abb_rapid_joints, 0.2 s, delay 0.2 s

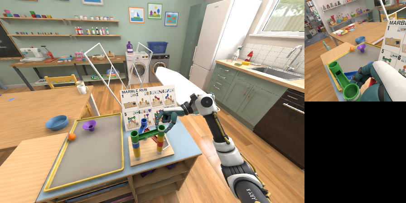R joints 31 38 114 104 -95 24, 418 -157 1028, -52 62 -59, 76 65 1, 29, tips 15 23 124, 24 67 126, 6 67 125, -10 43 56, -22 42 51. Torso joints 301. Base. Head -14 31. Camera 113 -27 1417, 79 -21 -58, -25 -97 1
MoveAbsJ [31.1,37.9,113.7,104.3,-94.7,24.3], vmax, fine, tool0;
g_MoveTo 29.2;
Set_thumb [15.2,23.0,124.2];
Set_index [23.5,67.0,125.6];
Set_middle [6.1,67.5,124.9];
Set_ring [-10.0,43.3,55.7];
Set_little [-22.0,42.0,50.8];
Set_torso [300.8];
Set_base [0.0,0.0,0.0];
Set_head [-14.3,31.4];

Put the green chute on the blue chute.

MoveAbsJ [31.3,37.8,113.6,104.3,-94.9,24.4], vmax, fine, tool0;
g_MoveTo 36.5;
Set_thumb [15.2,18.0,124.2];
Set_index [23.1,71.4,125.8];
Set_middle [6.2,71.8,125.0];
Set_ring [-10.2,43.5,55.6];
Set_little [-21.6,41.9,50.7];
Set_base [0.0,-0.1,0.0];
